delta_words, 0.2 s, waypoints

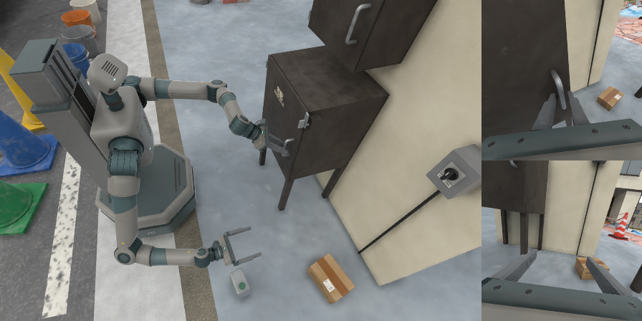R 69 1216 405, 93 15 34, 34 -1 -94, 126. L 209 894 733, 82 57 -2, -2 0 -100, 31. Camera 1522, 0 80 60, 100 -1 0

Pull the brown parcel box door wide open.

R right 0 L right 7 down 5 tipaway 0
